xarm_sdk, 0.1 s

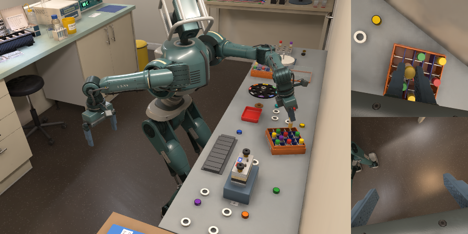R 57 -590 192, 0 0 -100, 0 -100 0, 110. L 584 5 130, 26 20 -95, 60 -80 0, 17. Base. Camera 906 -1199 915, -52 65 -55, 80 60 -5
right.set_servo_cartesian([57.3, -589.5, 191.9, 180.0, 0.0, 0.0])
right.set_gripper_position(850)
left.set_servo_cartesian([583.8, 4.5, 130.3, -179.8, -18.9, 36.6])
left.set_gripper_position(131)
base.move(0.0, 0.0, 0.0)

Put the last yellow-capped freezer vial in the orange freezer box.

left.set_servo_cartesian([583.8, 4.5, 128.3, -179.8, -18.9, 36.6])
left.set_gripper_position(96)
base.move(0.0, 0.3, 0.0)
